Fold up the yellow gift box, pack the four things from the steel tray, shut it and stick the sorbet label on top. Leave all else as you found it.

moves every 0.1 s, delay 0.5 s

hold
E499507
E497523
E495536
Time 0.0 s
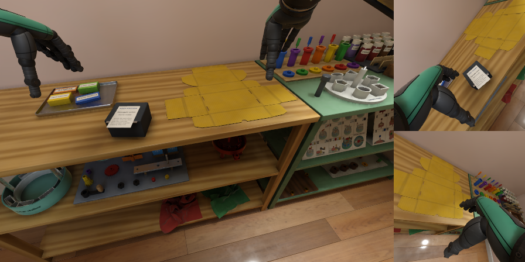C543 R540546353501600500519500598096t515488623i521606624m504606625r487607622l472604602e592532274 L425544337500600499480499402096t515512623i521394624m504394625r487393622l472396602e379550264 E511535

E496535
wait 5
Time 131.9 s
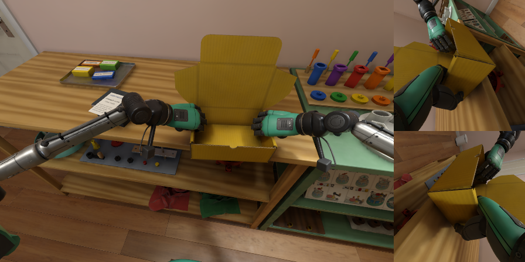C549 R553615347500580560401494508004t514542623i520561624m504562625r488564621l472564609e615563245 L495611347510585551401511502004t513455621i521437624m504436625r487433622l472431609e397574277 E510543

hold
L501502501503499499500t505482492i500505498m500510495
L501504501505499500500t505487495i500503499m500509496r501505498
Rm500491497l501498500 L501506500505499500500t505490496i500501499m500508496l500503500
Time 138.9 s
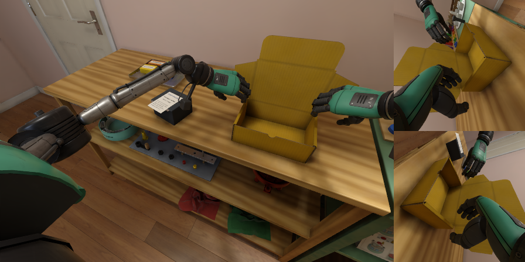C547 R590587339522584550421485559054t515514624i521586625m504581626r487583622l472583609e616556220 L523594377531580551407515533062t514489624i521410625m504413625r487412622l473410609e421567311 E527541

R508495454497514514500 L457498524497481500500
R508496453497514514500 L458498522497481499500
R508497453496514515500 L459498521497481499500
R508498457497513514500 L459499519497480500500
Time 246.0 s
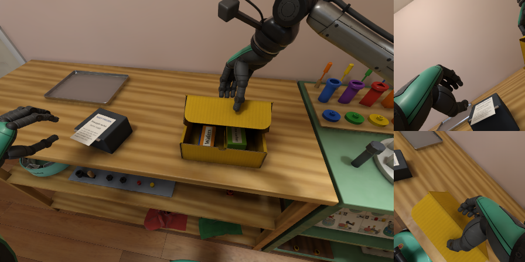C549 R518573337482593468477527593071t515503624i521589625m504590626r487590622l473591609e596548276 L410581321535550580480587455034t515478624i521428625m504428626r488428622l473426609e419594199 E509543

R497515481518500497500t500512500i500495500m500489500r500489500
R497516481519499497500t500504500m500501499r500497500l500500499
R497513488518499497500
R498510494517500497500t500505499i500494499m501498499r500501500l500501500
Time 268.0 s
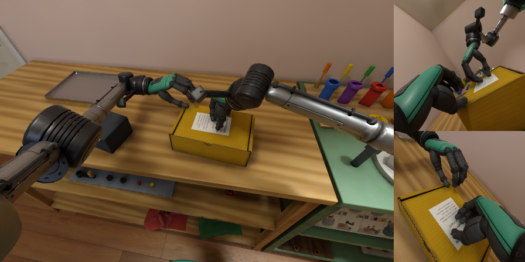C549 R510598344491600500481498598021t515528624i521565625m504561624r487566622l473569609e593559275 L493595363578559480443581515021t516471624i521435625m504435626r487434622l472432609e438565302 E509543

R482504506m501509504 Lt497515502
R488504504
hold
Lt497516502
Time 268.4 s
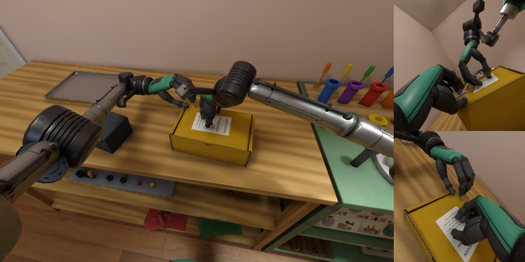C549 R503598347491600500481498598022t515528624i521565625m504565624r487566622l473569609e586560279 L493595363578559480443581515021t516471624i521435625m504435626r487434622l472432609e438565302 E509543

Rm500507503
R498505500 Lt497516501
R496504493
R495504484m500506503
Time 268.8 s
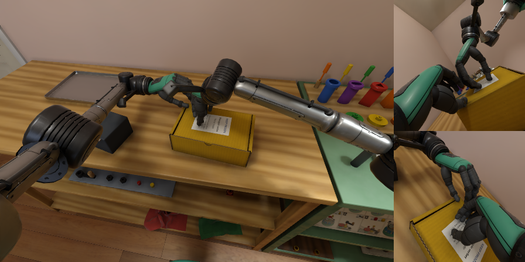C549 R498598348491600500481498598023t515528624i521565625m504567625r487566622l473569609e582560281 L493595364578559480443581515021t515471624i521435625m504435626r487434622l472432609e438565302 E509543

R500504479
R508505479m500499500
R515505482m500496499 Lt496517502
R520504485m500494499
R522503488m499494499
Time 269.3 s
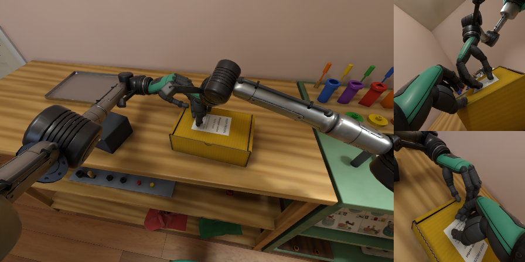C549 R497597345491600501481497598026t515528624i521565625m504572627r487566622l473569609e582560280 L493595363578559479443581515021t516471624i521435625m504435626r487434622l472432609e438565302 E509543

R523503491m499494499 Lt496518501
R523503493m499495499
R524502495
R524502497 L500506500
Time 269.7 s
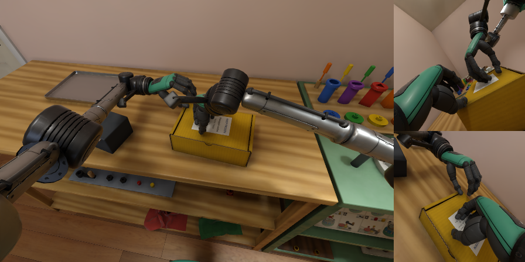C549 R502598338490600501481497598025t515528624i521565625m504571627r487566622l473569609e589561276 L493595363579558479443581515021t516471624i521435625m504435626r487434622l472432609e439566302 E509543

R523502499 Lt495518501
R515502500m501501500
hold
R501502501m501502500
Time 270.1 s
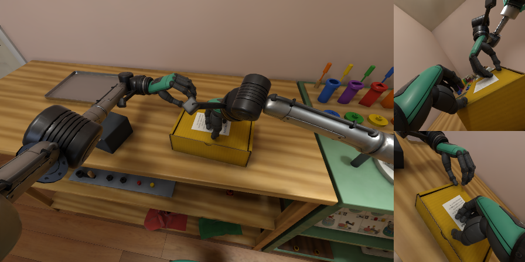C549 R511598334490600500481498598022t515528624i521565625m503564625r487566622l473569609e597561271 L493595363578558479443581515021t516471624i521435625m504435626r487434622l472432609e438566302 E509543

Rm500502501
R501500501t500497500i500503500m500506501r500503500l500503500 L500504500t495523501i500496500m500496500r500497500l500496500
R503491500500500499500t500492500i500509500m500512501r500508500l500508500 L497497498t495530500i500490501m500490500r500491500l500490500
R506481499502500499500t500487500i500514500m500521500r500510500l500513500 L493488497500499501500t495537498i500485500m500486500r501489500l500485500
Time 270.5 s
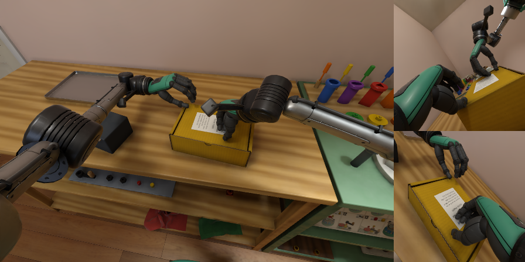C549 R517598334491600500481498598022t515528624i521565625m504563625r487566622l473569609e601561267 L493595363578558479443581515021t515471624i521435625m504435626r487434622l472432609e438565302 E509543

R506475499t500483500i500517500m500518500r500512500l500516500 L490483496t497542495i500483500m500485500r501484500l500483500
R510474496503500500500t500485500i500515500m500514500r500513500l500514500 L489480495500498502500t499538493i500486500m500486500r500487500l501489500
R522474491506500500500m500506500r500512500 L483475491500494505500t502528494r500489499
R535474486509499500500e532485468 L478468487501491509500t503496501
R542473483510497499500l500501500e536481459 L472467482502490510500t503479505
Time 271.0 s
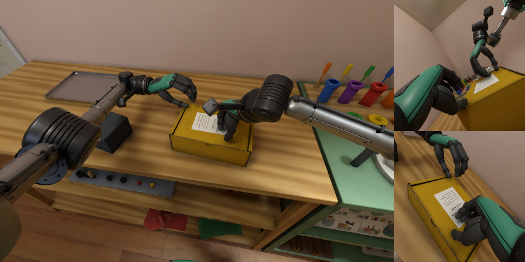C549 R518596333491600500481498598033t515523624i521571625m504571625r487571622l473574609e602560267 L492593363578559479443581515035t513479625i521428626m504429626r487428622l472426609e433570299 E509543

R543471483510495499500 L470470479502490510500t502477505l500499500
R542469485510493498500 L467476477501491510500t502485502e453493471
R538470488509491498500 L467481479501492509500l499499500
R523480493 L478490487l499499500
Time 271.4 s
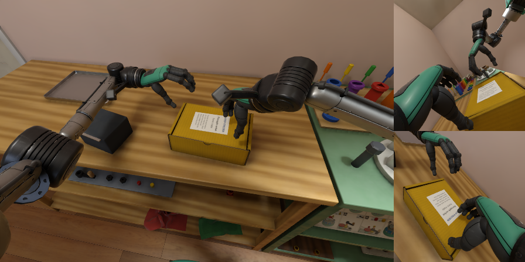C549 R525585330491599507481491598066t514507624i521587625m504588625r487586622l473590609e610555259 L487584360576563484438577511092t512520619i521412626m504413626r488413622l473412609e420575291 E509543

R509492497 L492497495500499501500t500499500
R501499501500499500500
hold
hold
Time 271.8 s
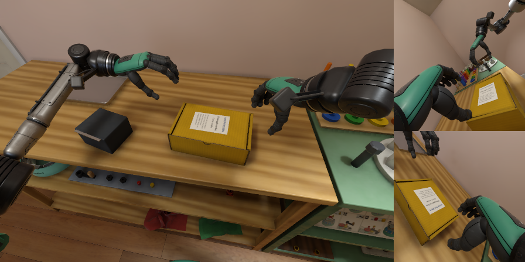C549 R543573325493597522473477594067t514506624i521588625m504588625r487588622l472591609e623546239 L473573352566575496425566504068t515496625i521412626m504412626r488411621l473411609e400573280 E509543

hold
hold
R500500499 L499499499
L498499499
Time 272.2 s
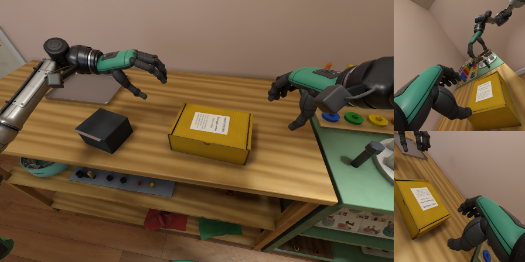C549 R547570324492597524469475592067t514506624i521588625m504588625r487588622l472591609e624545236 L470572350565576498424565502067t515494625i521412626m504412626r488411621l472410609e398573278 E509543

R500500499
hold
hold
hold
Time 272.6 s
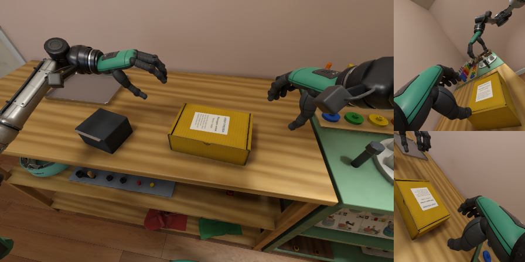C549 R547570324492597524469475592067t514506624i521588625m504588625r487588622l472591609e624545236 L470572350565576498424565502067t515494625i521412626m504412626r488411621l472410609e398573278 E509543

hold
hold
hold
hold
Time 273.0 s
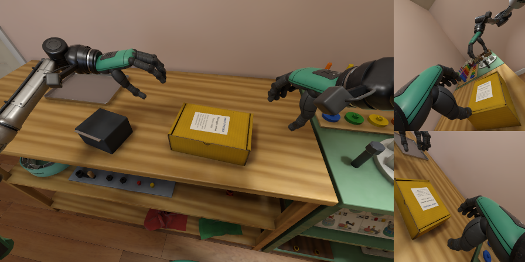C549 R547570323492597524469475592067t514506624i521588625m504588625r487588622l472591609e624545236 L469572350565576498424565502067t515494625i521412626m504412626r488411621l472410609e398573278 E509543

hold
hold
hold
hold
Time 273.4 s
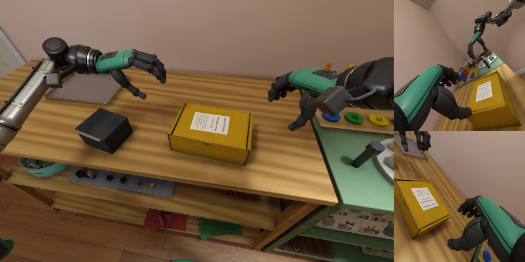C549 R547570323492597524469475592067t514506624i521588625m504588625r487588622l472591609e624545236 L469572350565576498424565502067t515494625i521412626m504412626r488411621l472410609e398573278 E509543

hold
hold
hold
hold
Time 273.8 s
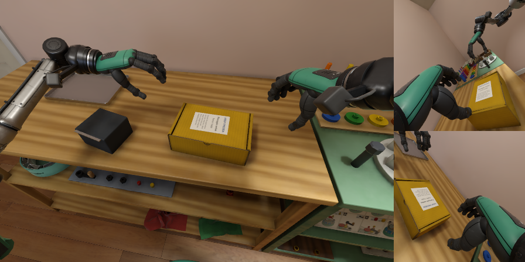C549 R547570323492597524469475592067t514506624i521588625m504588625r487588622l472591609e624545236 L469572350565576498424565502067t515494625i521412626m504412626r488411621l472410609e398573278 E509543

done
